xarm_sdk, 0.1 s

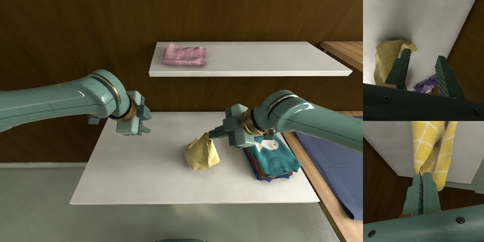R 424 -103 1003, 28 57 -77, -94 0 -34, 3. L 453 115 1025, 41 -20 -89, 91 0 42, 37. Base. Head 0 48. Camera 141 0 1383, 67 0 -74, 0 -100 0
right.set_servo_cartesian([424.3, -103.3, 1003.4, -156.3, 32.5, -76.7])
right.set_gripper_position(19)
left.set_servo_cartesian([453.2, 114.6, 1025.3, 154.5, 10.6, 85.0])
left.set_gripper_position(285)
base.move(0.0, 0.0, 0.0)
head.move(0.1, 47.9)

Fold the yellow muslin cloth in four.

right.set_servo_cartesian([424.3, -103.3, 1003.5, -156.4, 32.4, -76.8])
right.set_gripper_position(0)
left.set_servo_cartesian([453.3, 114.6, 1025.2, 154.5, 10.6, 85.0])
base.move(0.2, -0.2, 0.0)
